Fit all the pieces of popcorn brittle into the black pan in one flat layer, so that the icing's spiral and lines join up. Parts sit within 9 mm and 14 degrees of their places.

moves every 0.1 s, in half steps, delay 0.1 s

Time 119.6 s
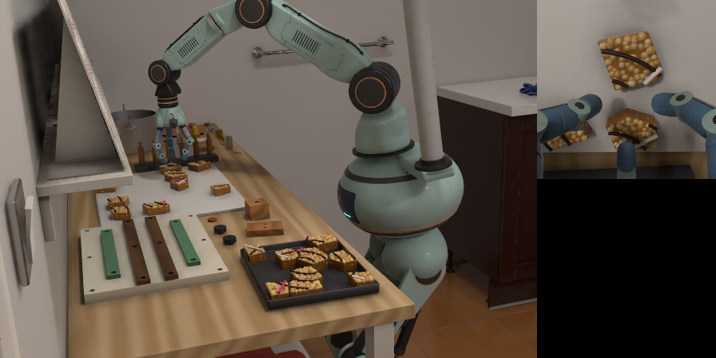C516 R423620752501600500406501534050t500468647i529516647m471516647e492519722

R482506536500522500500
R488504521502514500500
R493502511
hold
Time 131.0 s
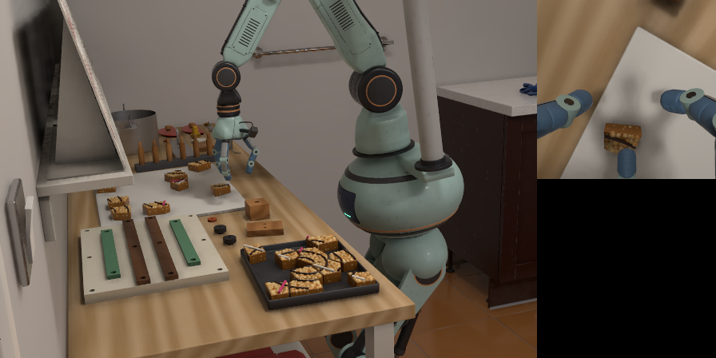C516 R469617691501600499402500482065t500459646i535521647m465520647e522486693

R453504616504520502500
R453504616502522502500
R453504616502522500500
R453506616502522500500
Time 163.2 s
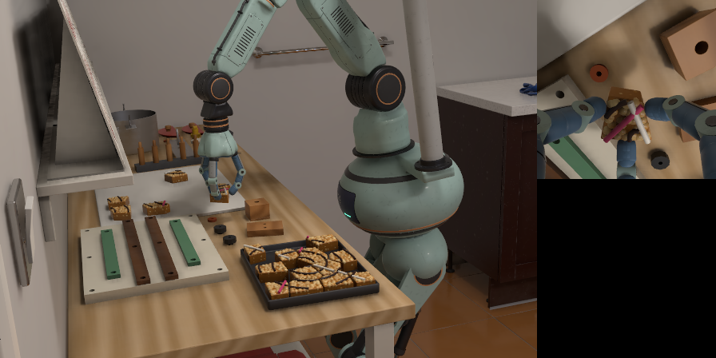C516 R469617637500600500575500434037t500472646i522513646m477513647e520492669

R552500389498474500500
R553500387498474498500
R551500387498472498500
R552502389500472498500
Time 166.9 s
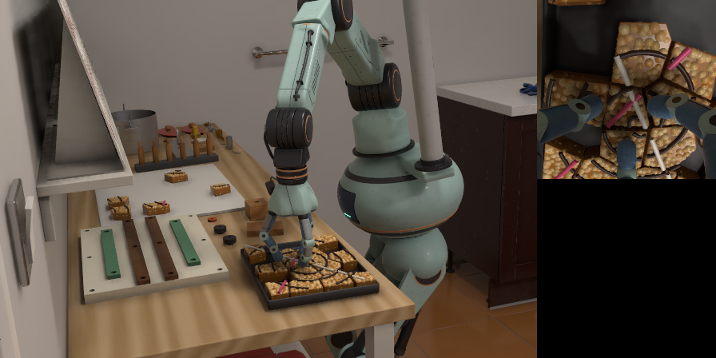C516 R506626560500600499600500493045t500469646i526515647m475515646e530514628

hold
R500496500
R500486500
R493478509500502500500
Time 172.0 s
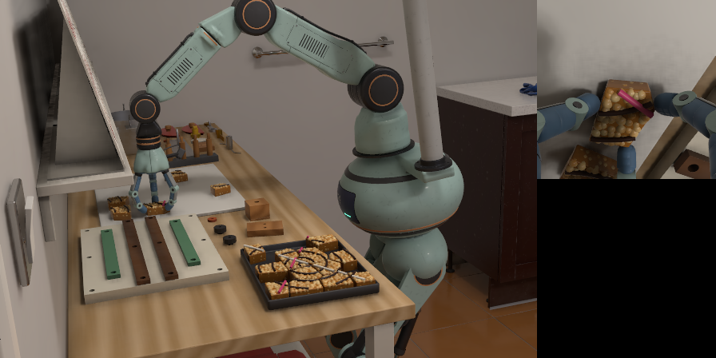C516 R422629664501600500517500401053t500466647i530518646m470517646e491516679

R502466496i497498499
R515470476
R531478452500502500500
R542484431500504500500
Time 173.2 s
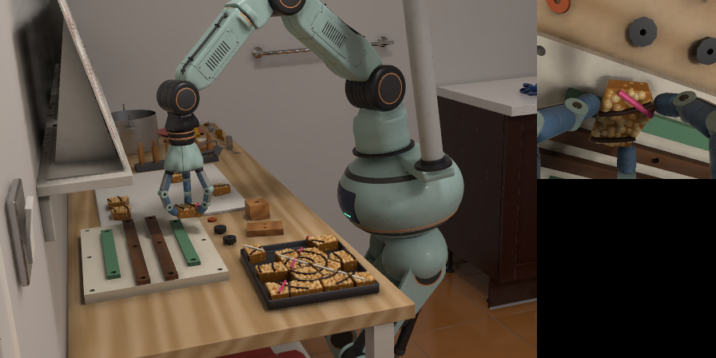C516 R452618616500600500506500400053t500466646i530518646m470517646e509506657

R568498392500508500500
R570498387500508498500
R568498390498506498500
R568500390498506500500
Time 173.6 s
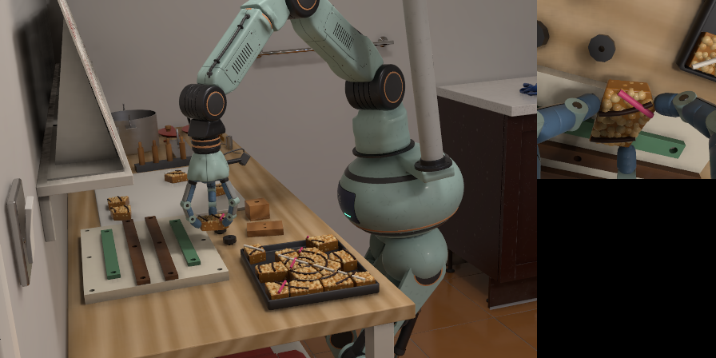C516 R467618591500600501500501400053t500466646i530518646m470517646e515509645

R568500390498508500500
R568502390498508498500
R566502392498506498500
R561504400498506500500
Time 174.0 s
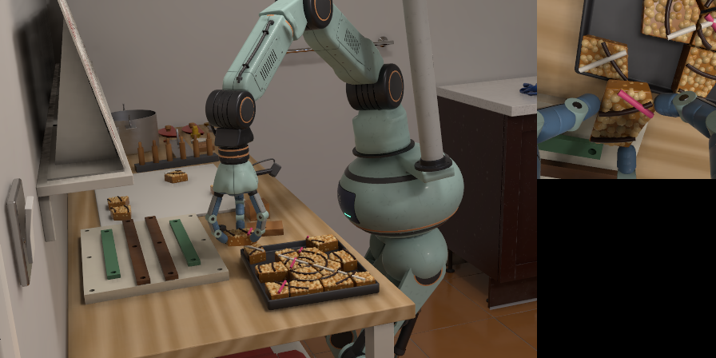C516 R482618567501600500495500400053t500466646i530518646m470517646e522517631

R554504413498506500500
R543504433498504500500
R532504448
R522504463500502500500
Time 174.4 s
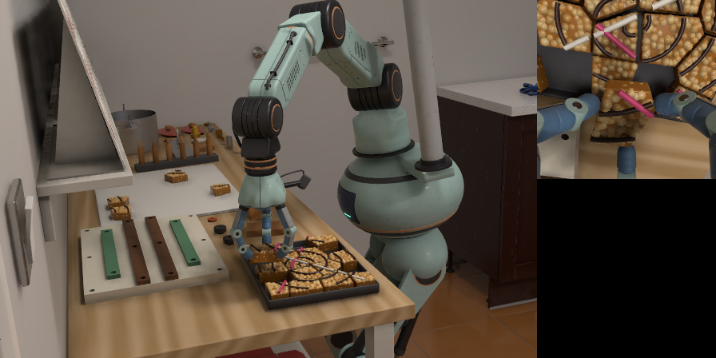C516 R493619549500600500491500400053t500466646i530518646m470517646e527525622

R515504476
R507504489
hold
R500500500498500500500
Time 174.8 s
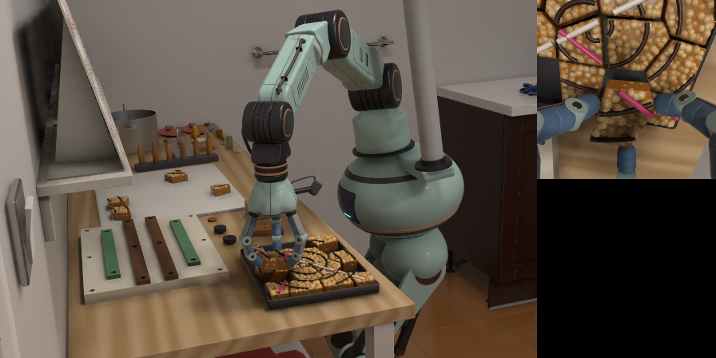C516 R496620545500600500490500400053t500466646i530518646m470517646e528528620

hold
hold
R494512503503500490500
R492524503504500481500
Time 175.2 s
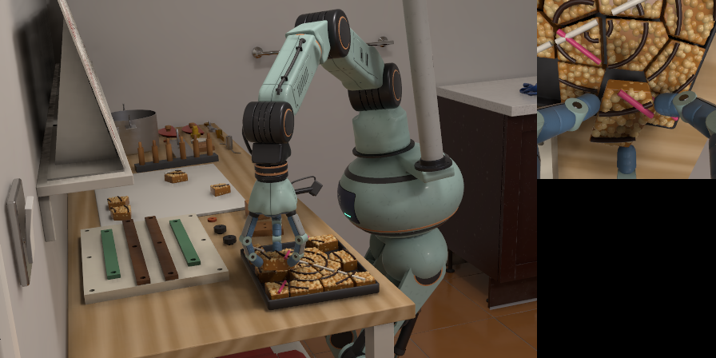C516 R496620545501600500490500400053t500466646i530518646m470517646e527529620

R492528501503500488500
R498522500
R500514502
R500510502
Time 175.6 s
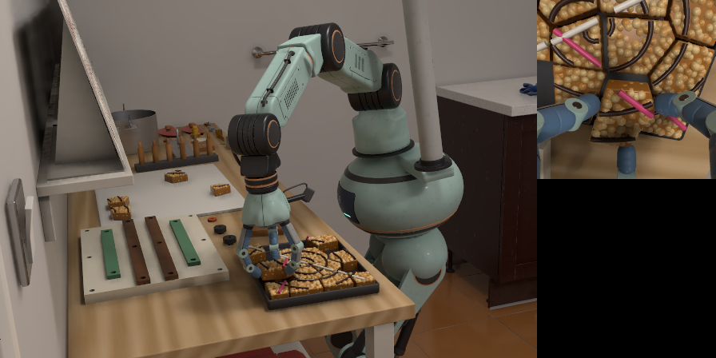C516 R495625545509600502490502401053t500466646i530518646m470517646e525535619

R498508500
R500508500
R500504500
hold
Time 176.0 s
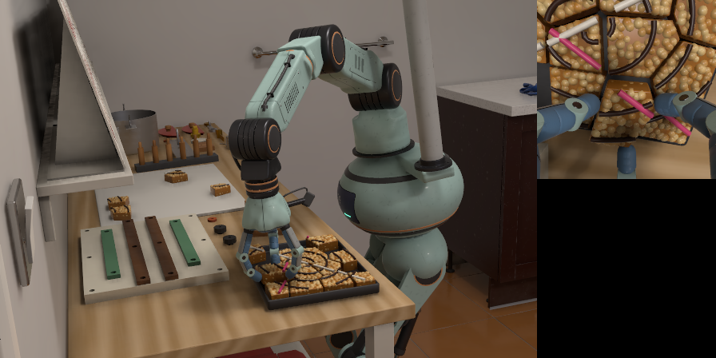C516 R495627545508600502490502401053t500466646i530518646m470517646e524535618

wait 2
Rt500501500i498499500m501499500
Rt500499500i499500500m501500500
Rt500498500i502501500m498501500
Rt500496500i503502500m497502500
Ri503502500m497502500
Ri502501500
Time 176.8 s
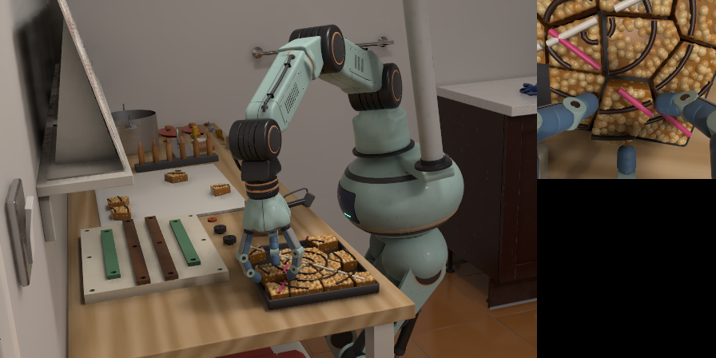C516 R495627545508600502490502401058t500463646i532519647m468519647e524535618

Rt500499500
Rt500499500i501500500
R500496500m499500500
R500486500
R493478507500502500500
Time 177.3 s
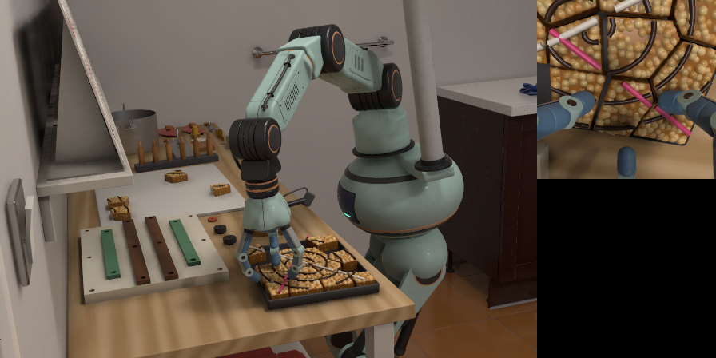C516 R495625545508600502490502401061t500461646i534519647m466519647e524534619

R480474522500506502500
R463474543501510506500
R447476560499516508500
R434480574497520508500
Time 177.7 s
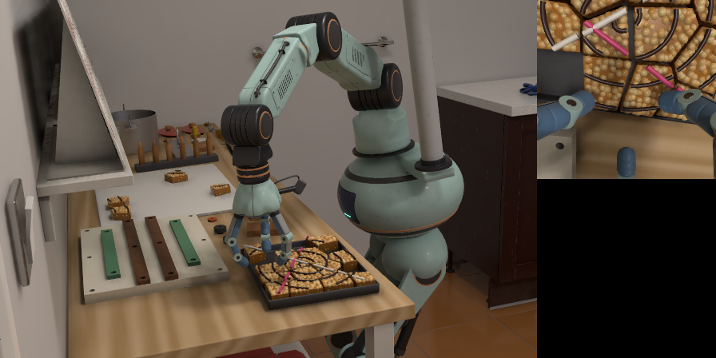C516 R487620554505600501482501402062t500461646i534519647m466519647e522525625

R421484586497524510500
R416486594499526512500
R413486599497526512500
R412490597495526513500
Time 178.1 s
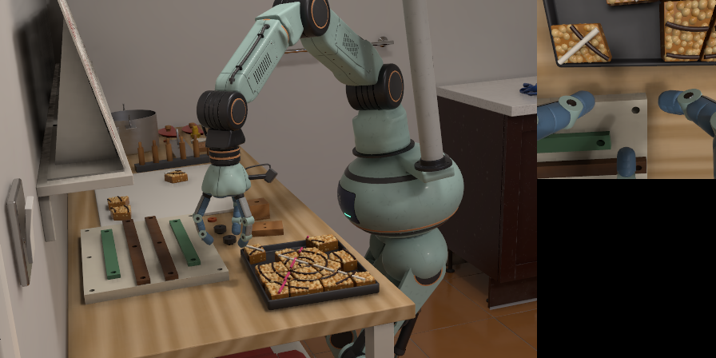C516 R469617574496600498464497407062t500461646i534519647m466519647e516514638

R414492596495528513500
R414494596495526513500
R414494596495526513500
R412494597495526511500
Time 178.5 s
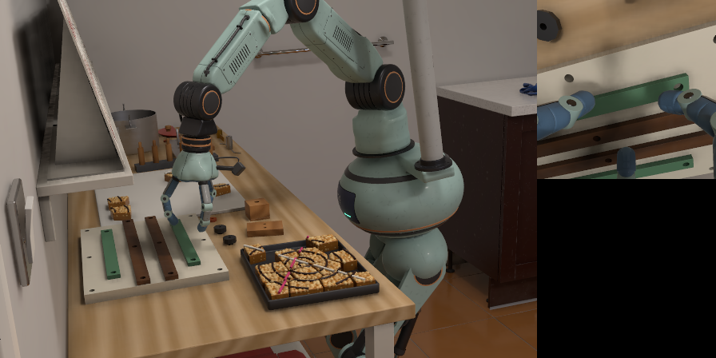C516 R449615595486599495446488416062t500461646i534519647m466519647e511508650

R414496596493526511500
R414498594493526513500
R414500596493526513500
R414500596491526511500
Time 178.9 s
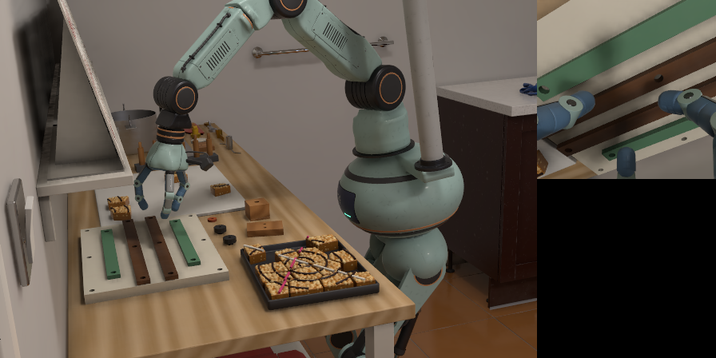C516 R430615616477597493432479429062t500461646i534519647m466519647e505507660

R413502599489526511500
R414504596489524511500
R412504597489526511500
R418506590491524511500
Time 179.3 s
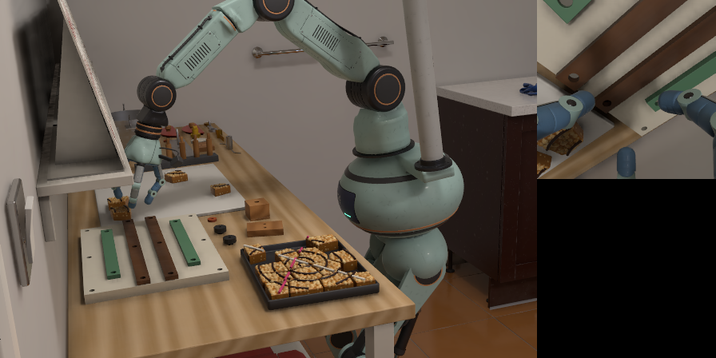C516 R410615638468594491422468446062t500461646i534519647m466519647e498510671

R429508581491520509500
R442510569491518509500
R456508553493514507500
R466506538494510505500
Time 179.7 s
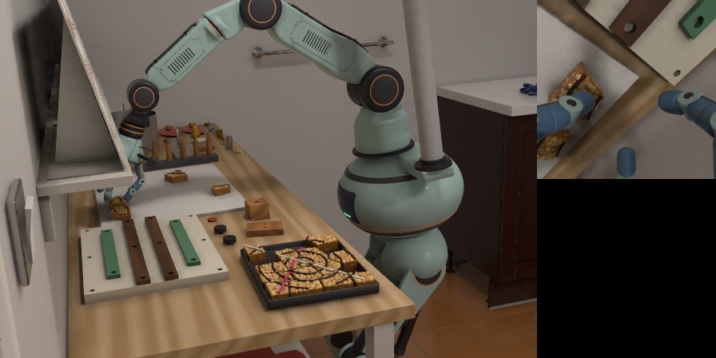C516 R397617653462592489417461460062t500461646i534519647m466519647e493514677

R477506525496506504500
R487504514498504502500
R495502507
hold
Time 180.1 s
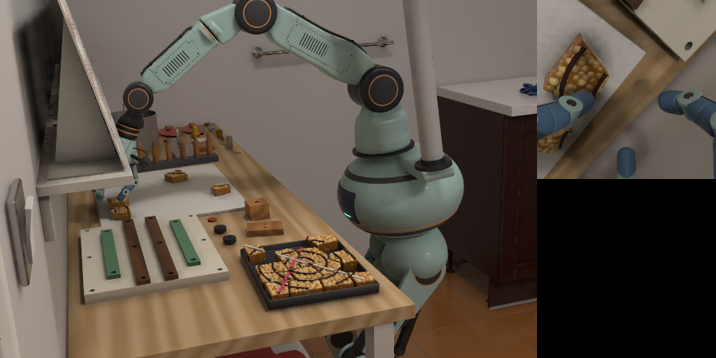C516 R393618657460591489417459463062t500461646i534519647m466519647e491516679

hold
R502516498
R504530500
R502526500
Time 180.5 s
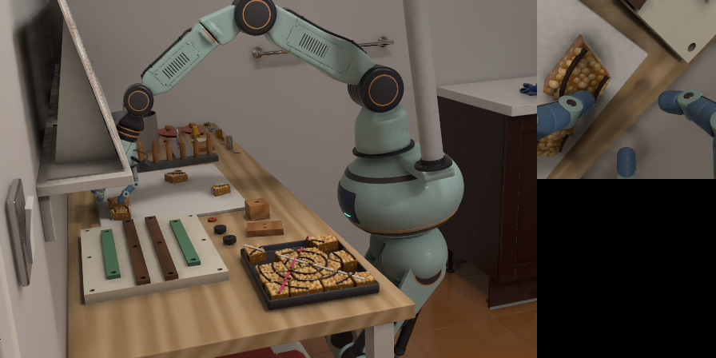C516 R394621657460591489417459463062t500461646i534519647m466519647e490518679

R502514500
R514508502501500494500
R527508507503500488500
R535508510506500483500t500497501
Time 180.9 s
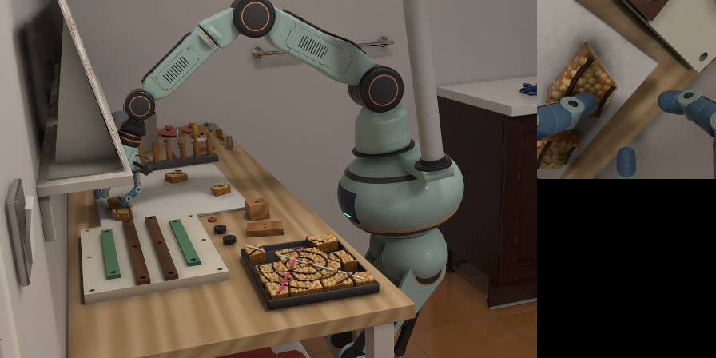C516 R397623658464593490415463463060t500464646i534519647m466519647e490518679

R540508512506500479500t500496501
R537506510504500479500t500495501
R531504508504500483500t500495501
R519492506503500490500
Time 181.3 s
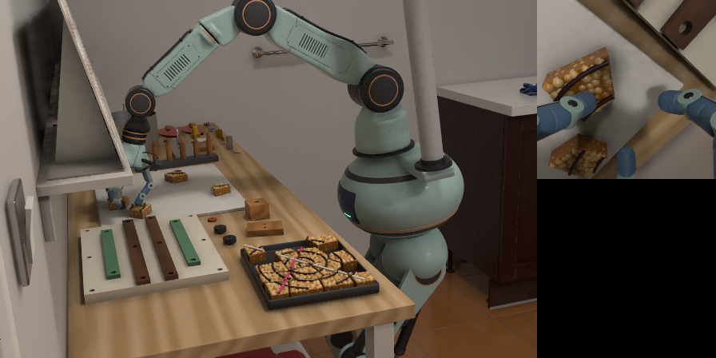C516 R405624660477597493411476462061t500462646i534519647m466519647e491517679

R510482503503498494500t500496501
R515484508505490487500t500499500
R526492515507480477500t500502500
R533498520511474473500
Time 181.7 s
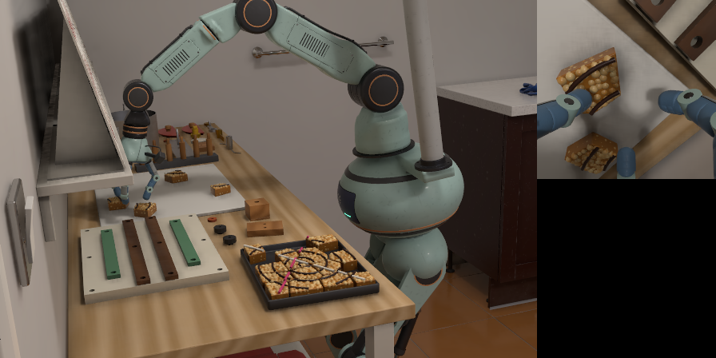C516 R409621662488599495412487454063t500459647i534519647m466519647e491517680

R530498519511474475500
R519498510506484483500
hold
hold
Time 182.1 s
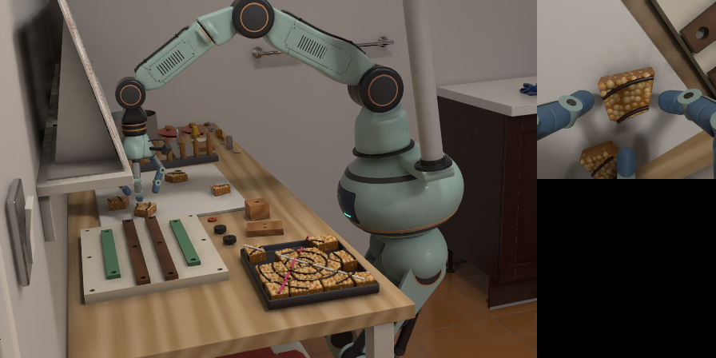C516 R414621665500600499418500443062t500461647i534519647m466519647e489519680

R500500500
R500500500500502500500t500498500i502501500m498501500
R500496500500508500500
R500492500500514500500
R502488500500524500500m499501500
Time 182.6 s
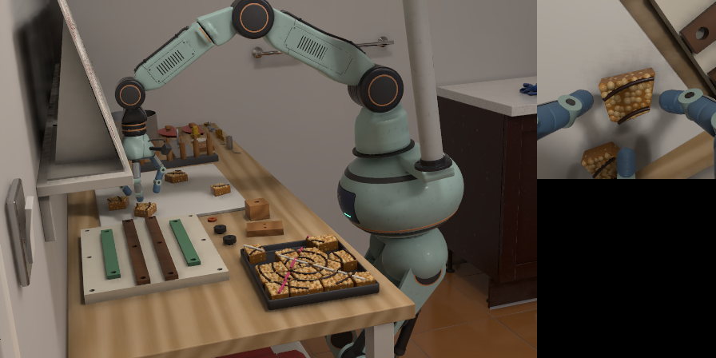C516 R414620665500600500416500446065t500459647i535520647m465520647e489518680

R502488500500532500500
R502494500500536500500
R502504500500534500500
R502510500500524500500
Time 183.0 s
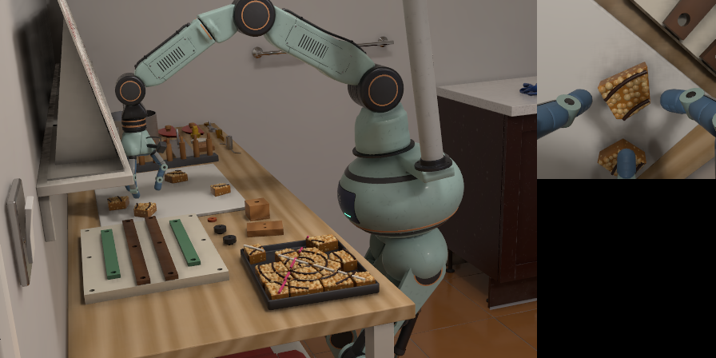C516 R414619665500600500405500468066t500459647i535520647m464521647e490517680

R502514500500514500500
R500510500
hold
hold
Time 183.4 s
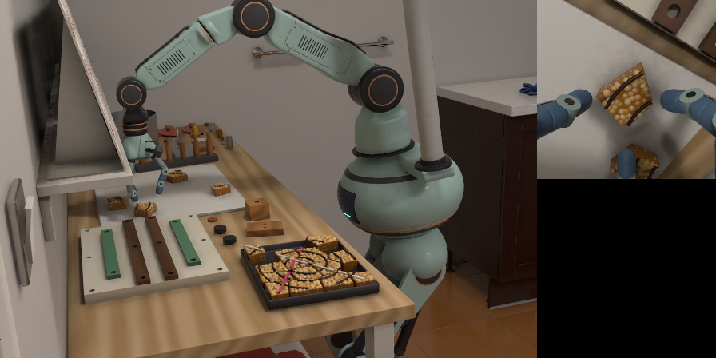C516 R414621665500600500403500477066t500459647i535520647m464521647e490518680

hold
R502520502
R502538502500502500500
R500538500
R498528500500500500500
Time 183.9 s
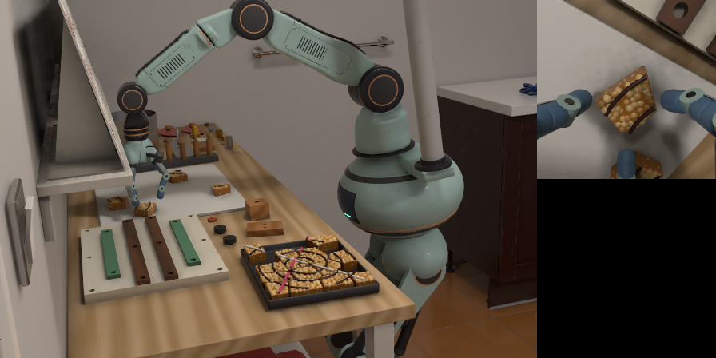C516 R415626665500600500402500478066t500459647i535520647m464521647e488521679

R500522500
R500512500
hold
R500502500
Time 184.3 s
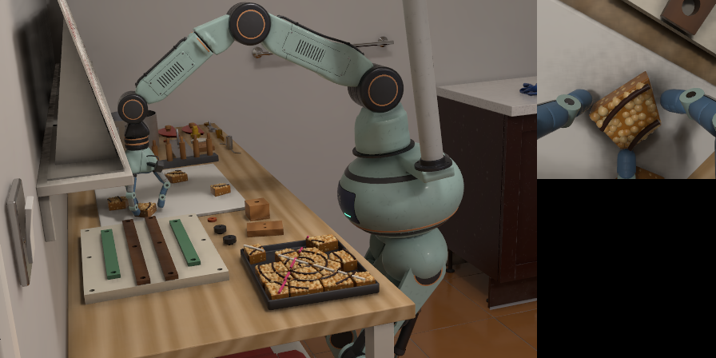C516 R415630665500600500403500478066t500459647i535520647m464521647e487522679

hold
hold
Rt500505500i496498500m504498500
hold
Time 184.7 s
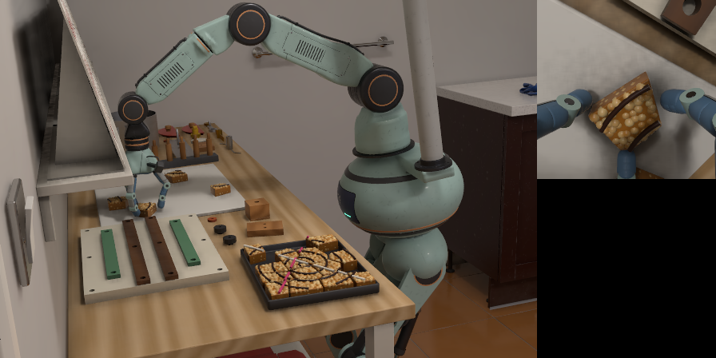C516 R415630665500600500403500478065t500460647i535520647m465520647e487523679

Rt500506500i496498500m504498500
Rt500504500i496498500m504497500
Rt500503499m503498499
Rt500503499i496498499m504498499
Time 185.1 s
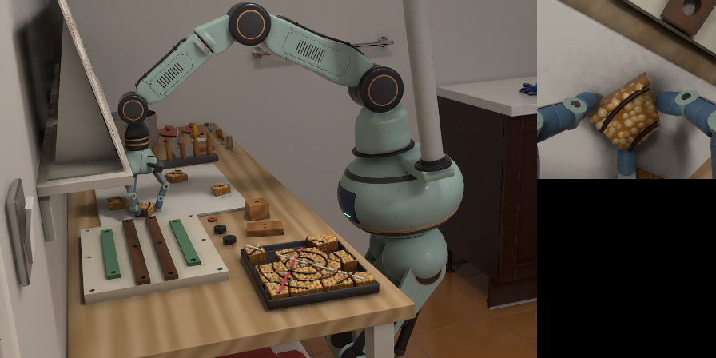C516 R415630665500600500403500478056t500464647i531518647m468519647e487523679

hold
hold
R500498500
R500494500
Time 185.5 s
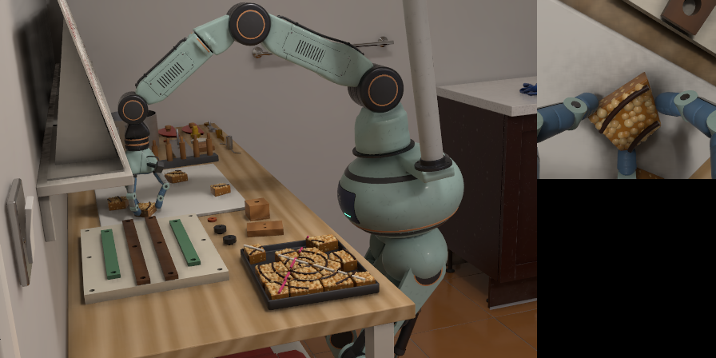C516 R415630665500600500403500478056t500465647i531518646m469519646e487522679

R500486500
R500476500
R502468498500498500500
R516468482500488500500
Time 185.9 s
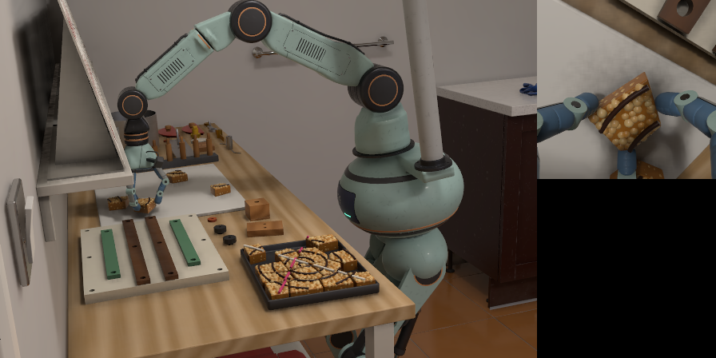C516 R415625665500600500403500477056t500465647i531518646m469519646e488520679

R534474466500476500500
R553480450500464500500
R563486438500456500500
R574488425500448500500
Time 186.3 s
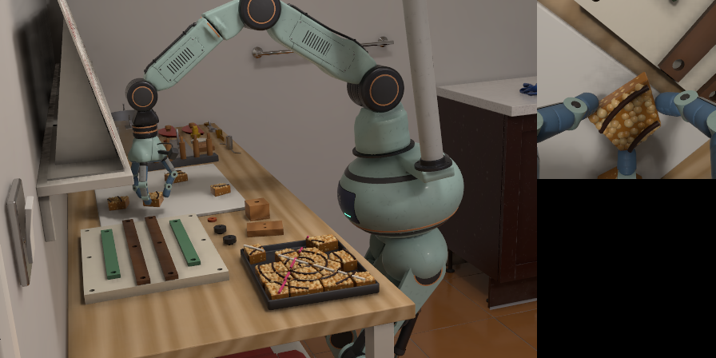C516 R425621654500600500412500453056t500465647i531518646m469519646e495511675

R581490418500442498500
R585492416500440498500
R585494416500440498500
R587494416500438500500
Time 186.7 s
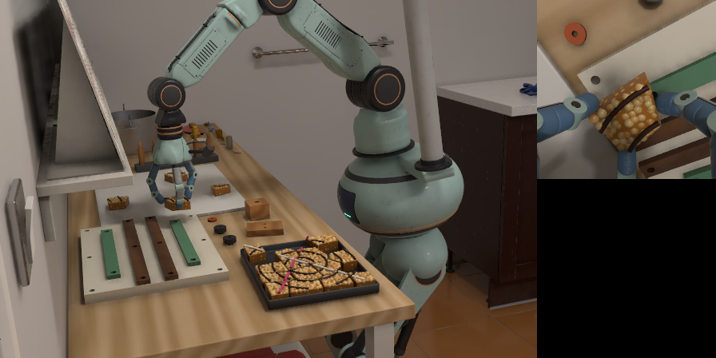C516 R444619636500600500441500419056t500465647i531518646m469519646e505504667

R585496418500440500500
R585496416500440498500
R583498418500440498500
R585498416500440498500
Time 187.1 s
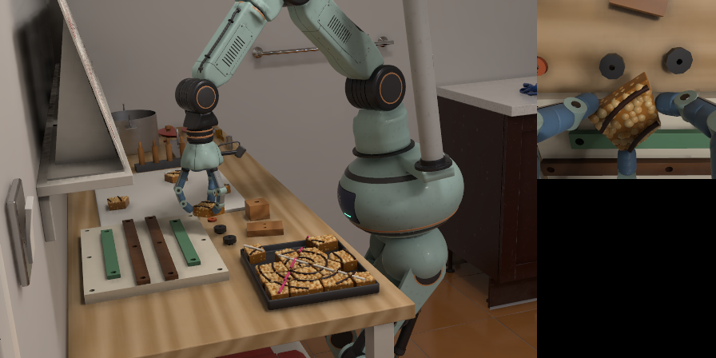C516 R463618618500600500485500401056t500465647i531518646m469519646e514500660

R585500416500442498500
R585500416498440498500
R585502418498440498500m503497499
R576502427500446500500
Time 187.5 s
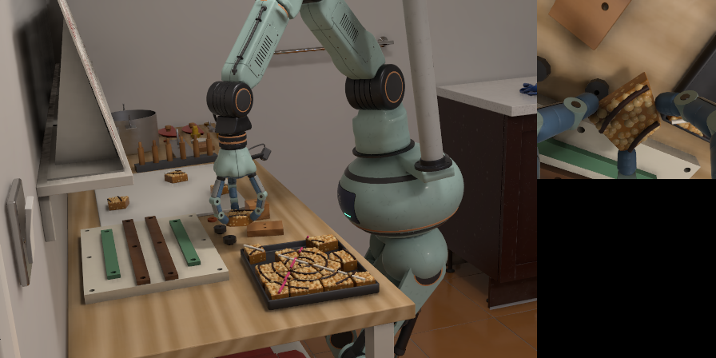C516 R482618599500600500530500405056t500465647i531518646m469518646e522499651

R567504434500454500500
R554504447498464498500
R540506461498472498500
R527504473500480500500
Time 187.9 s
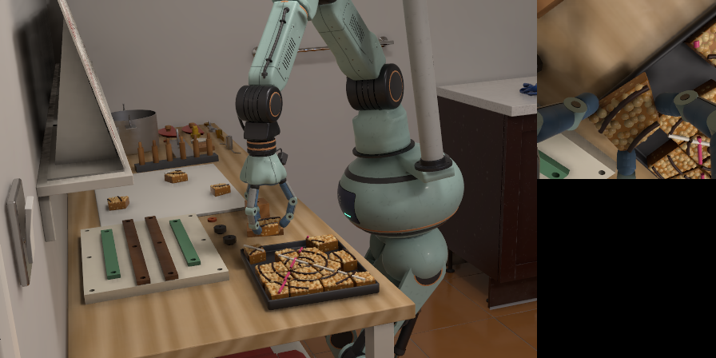C516 R494619587500600500557500418056t500465647i531518646m468518646e526501645

R518504482500486500500
hold
R502500498
hold
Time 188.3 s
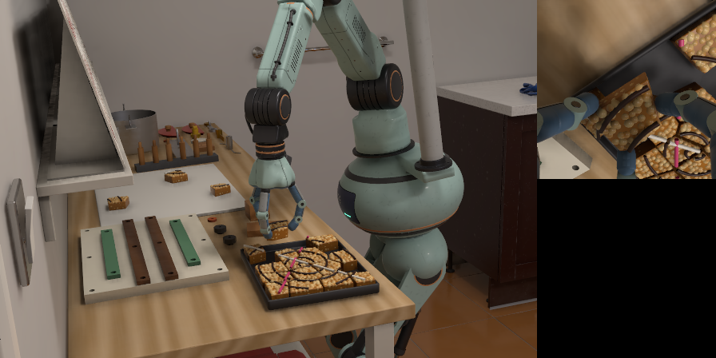C516 R497620585500600500562500421056t500465647i531518646m468518646e527501643

hold
R500514502498500498500
R500528504498502498500
R500532504
R500530502
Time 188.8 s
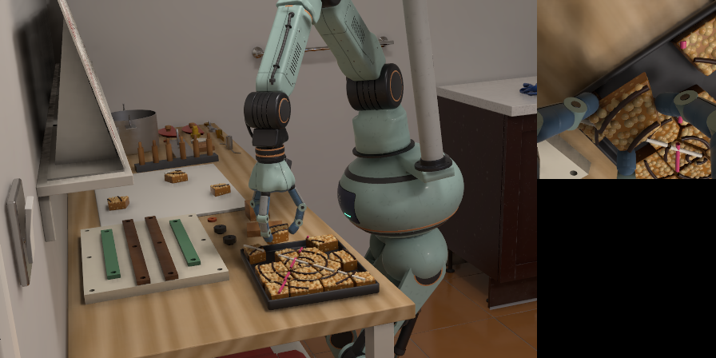C516 R497624585501600499561499421056t500465647i531518646m468518646e526503642

R500522500
R500516500
R500512500
R500510500
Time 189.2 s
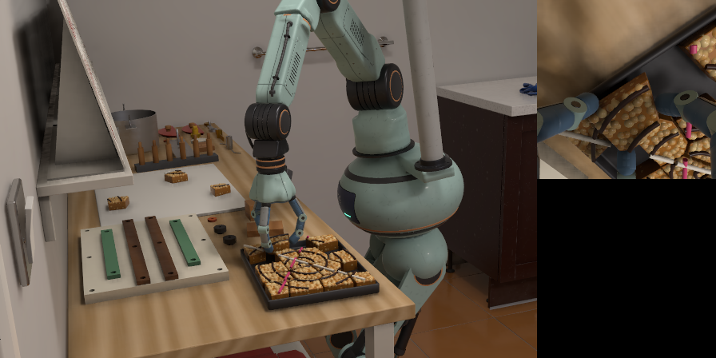C516 R497628585501600499561499421056t500465647i531518646m468518646e525505640

R500506500
hold
hold
Rt500502499i498498499m503499499
Rt500501500i499499500m501500500
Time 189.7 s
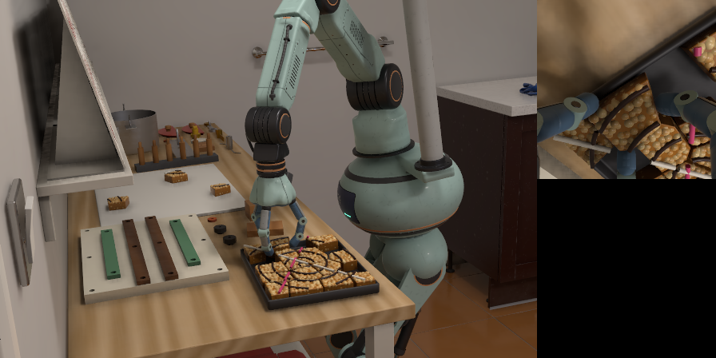C516 R497629585501600499561499421056t500465647i531518646m468518646e525505640

Rt500499500i501501500m499501500
Rt500497500i503502500m497501500
Rt500496500i504502500m496502500
Rt500496500i503502500m497501500
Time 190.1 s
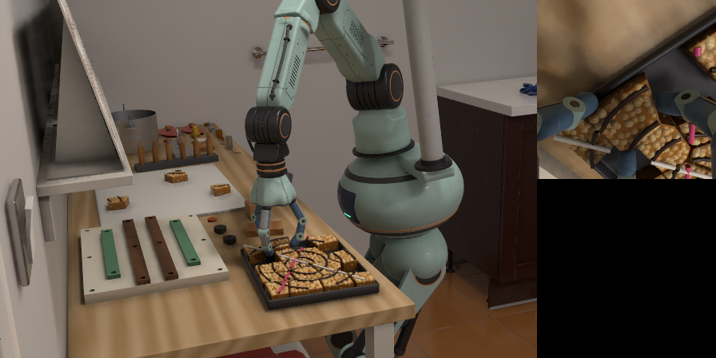C516 R497629585501600499561499421060t500463647i533519646m467519646e525505640

Rm499501500
hold
R500498500
R500490500
R496482502
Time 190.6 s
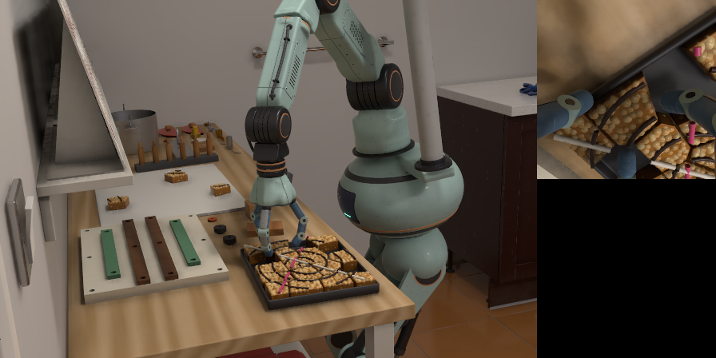C516 R497629585501600499561499421065t500460647i535520646m465520646e525505640

R487472512500506502500
R474468523500514502500
R454472539498526504500
R436476556497536506500
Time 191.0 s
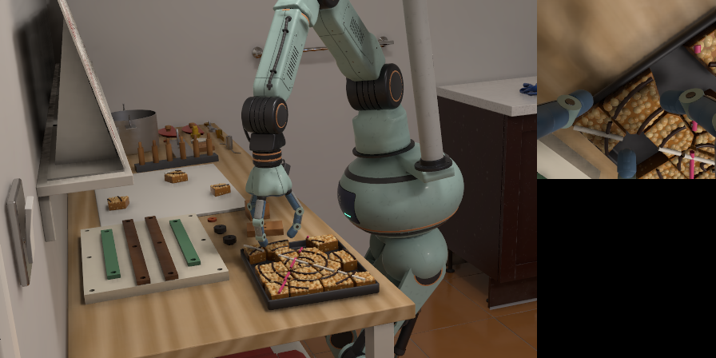C516 R492623589499600499555499416065t500460647i535520646m465520646e524501646

R421480569497544508500
R408482579495550511500
R405484583493552511500
R405488585493552511500
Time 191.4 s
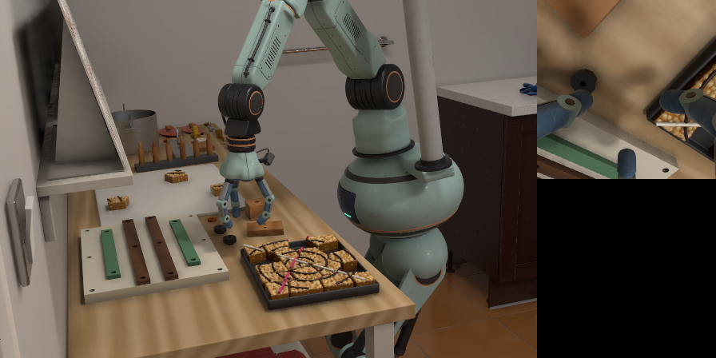C516 R474619605492600496523498403065t500460647i535520646m465520646e520497657

R405490583493552511500
R407492581491550509500
R407492583489552509500
R405492583489552509500
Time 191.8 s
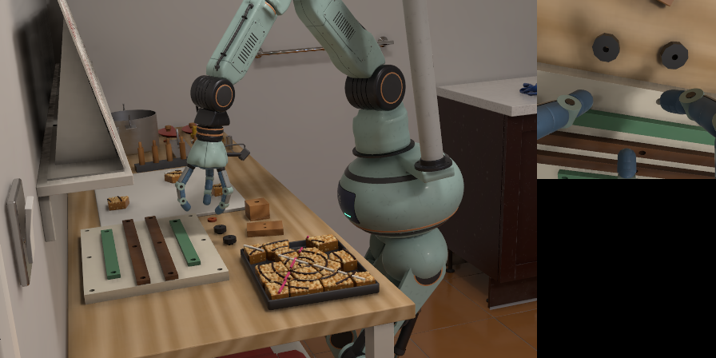C516 R453616623484598494484491402065t500460647i535520646m465520646e514497666

R403494586487552510500
R405498583487552510500
R405498583485550510500
R407498583483550510500
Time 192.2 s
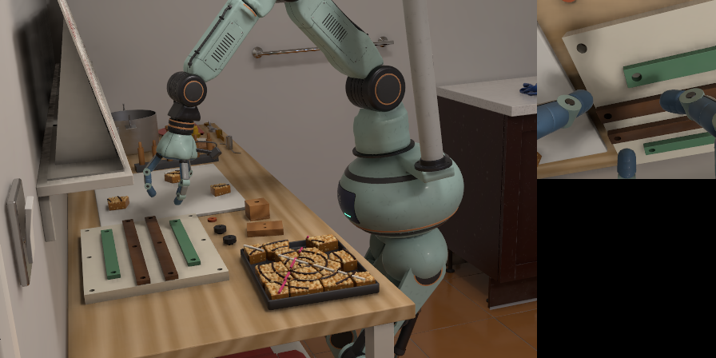C516 R431615641475597492448480417065t500460647i535520646m465520646e507500674

R405500585483550508500
R405500583483550508500
R407502581481548508500
R409504581479548508500
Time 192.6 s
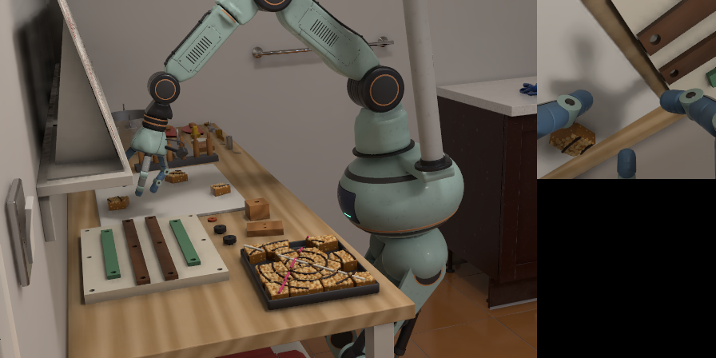C516 R410615660466594491422467447065t500460647i535520646m465520646e498506682

R416506576481544506500
R425508565483538506500
R441508549487528506500
R454508539489522505500
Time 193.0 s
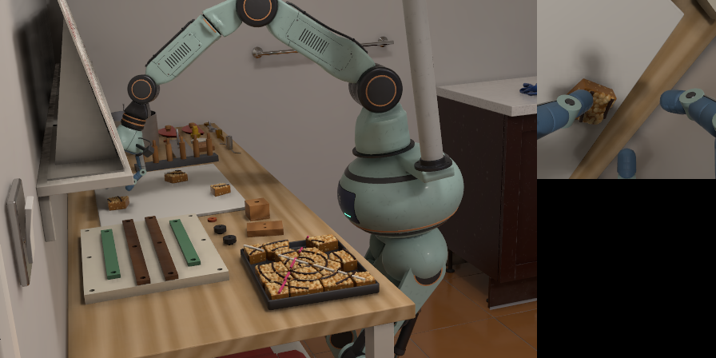C516 R392616676460591489412458478065t500459647i535520646m465520646e490515689

R469506528492516503500
R482506516494510503500
R491504507
hold
